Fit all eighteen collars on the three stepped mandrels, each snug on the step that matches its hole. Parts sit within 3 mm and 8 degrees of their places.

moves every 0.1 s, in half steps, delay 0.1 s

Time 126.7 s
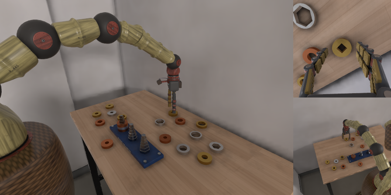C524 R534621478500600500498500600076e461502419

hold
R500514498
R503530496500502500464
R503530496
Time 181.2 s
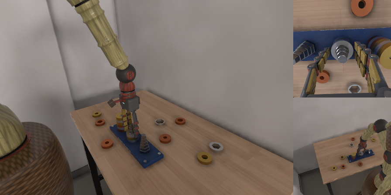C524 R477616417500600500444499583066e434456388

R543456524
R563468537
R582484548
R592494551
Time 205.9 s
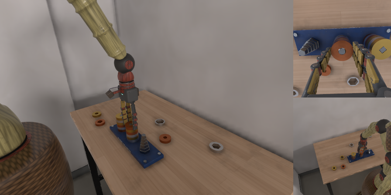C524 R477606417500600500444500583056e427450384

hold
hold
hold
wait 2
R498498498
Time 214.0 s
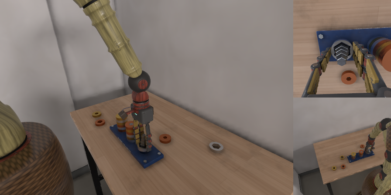C524 R492618395500600500444500583056e442458377

R498508500
R498510500
R498510500e515510506
R496512499
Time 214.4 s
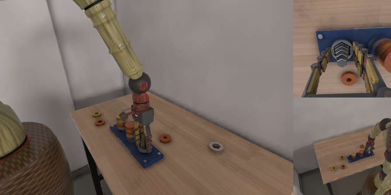C524 R492620395500600499444500583056e444460377

R496510499
R496506499
R496500499
hold
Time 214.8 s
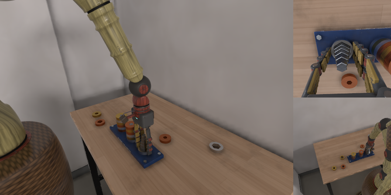C524 R492623395500600500444500583056e446461378

hold
R496498499500500500510
hold
hold
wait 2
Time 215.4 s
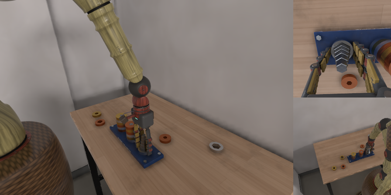C524 R492623395500600500444500583061e446461378

R500496500
hold
hold
hold
R496474499500500498510
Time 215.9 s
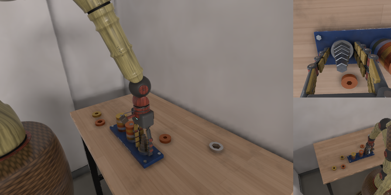C524 R492623395500600500444500583066e446461378

R496450501
R495428505
R493416509
R489406519500498502500
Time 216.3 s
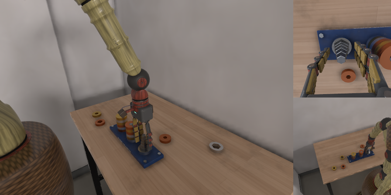C524 R492617395501600500444501583066e440455376

R486404528
R477412545500494502500
R469424562500492502500
R463448578500490500500
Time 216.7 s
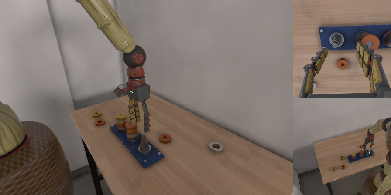C524 R489595402501600500442501582076e428444375

R459470589500488500500
R457492593500486502500
R459508593502486502500
R457522591502484502500
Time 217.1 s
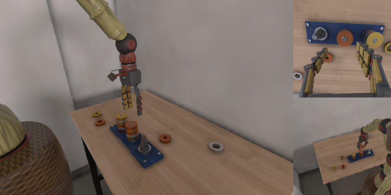C524 R480588420501600499436501576076e420442381

R457530589502484500500
R459536589502484500500
R459540587502484500500
R460544585502484500500
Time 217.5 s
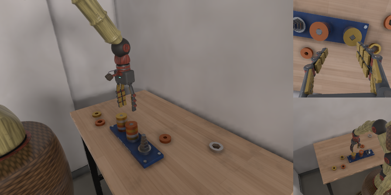C524 R472594439501600499427501569076e420446392

R460548581504484501500
R462552580504486501500
R465556576502486500500
R468556570502488502500
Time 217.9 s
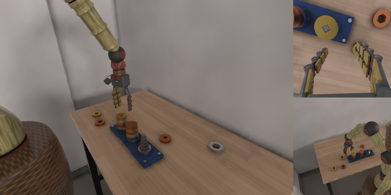C524 R463604458501600499420501560076e421454406

R471556563502490502500
R477550545502494500500
R484542530502496500500
R490526515504496501500
